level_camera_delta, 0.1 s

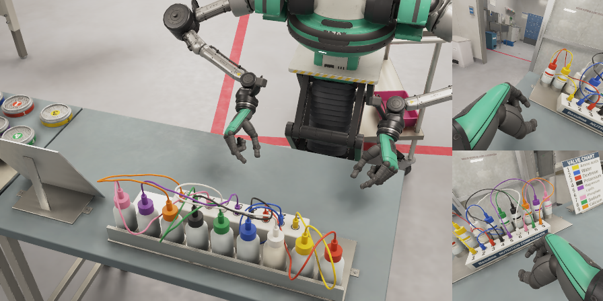R 34 967 1133, 39 65 -65, -86 0 -51, 16, tips 15 25 124, 16 69 126, 6 43 74, -10 40 66, -21 40 59. L 321 964 1024, -71 65 -28, -35 1 94, 16, tips 16 -25 124, 15 -68 125, 6 -43 74, -10 -41 66, -21 -40 59. Base. Camera 1072, -2 64 77, 100 3 0

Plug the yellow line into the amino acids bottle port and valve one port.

done
